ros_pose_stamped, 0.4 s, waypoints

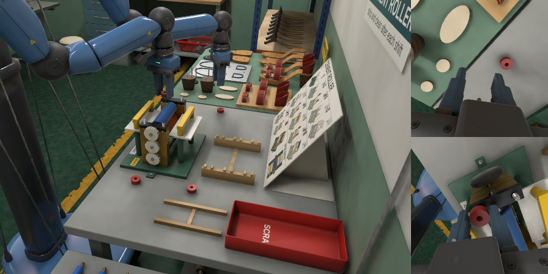R 399 132 1010, 0 0 -100, 96 -27 0, 31. L 519 420 952, 0 0 -100, 49 -87 0, 39. Base. Camera 744 -787 1467, -18 82 -54, 97 24 3
right_pose: {position: {x: 0.3986, y: 0.1324, z: 1.0097}, orientation: {x: -0.798, y: -0.602, z: -0.002, w: 0.000}}
right_gripper: {position: 0.0310}
left_pose: {position: {x: 0.5189, y: 0.4199, z: 0.9520}, orientation: {x: 0.967, y: 0.256, z: -0.001, w: 0.001}}
left_gripper: {position: 0.0391}
base: {forward: 0.0000, left: 0.0000, turn_left: 0.000}

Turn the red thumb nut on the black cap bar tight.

right_pose: {position: {x: 0.4046, y: 0.1271, z: 1.0088}, orientation: {x: -0.798, y: -0.603, z: -0.002, w: 0.000}}
left_pose: {position: {x: 0.5187, y: 0.4196, z: 0.9524}, orientation: {x: 0.967, y: 0.256, z: -0.001, w: 0.001}}
